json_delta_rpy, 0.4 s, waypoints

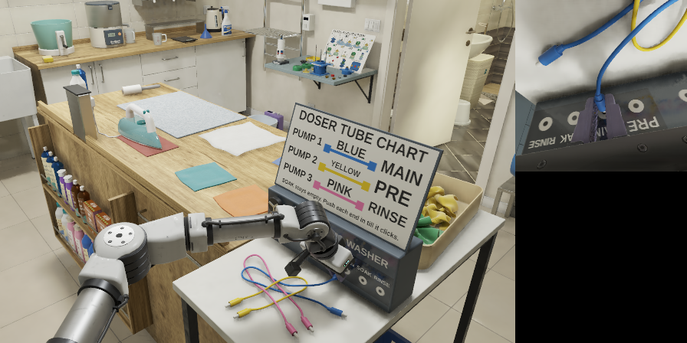R 861 337 59, 46 18 -87, -37 93 0, 13. Camera 411 -353 736, 30 84 -45, 94 -34 0

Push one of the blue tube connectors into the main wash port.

{"arm": {"position": {"x": 9.2, "y": 3.4, "z": -0.3}, "rotation": {"roll": 0.1, "pitch": -0.1, "yaw": 0.0}, "grip": 0.00}}
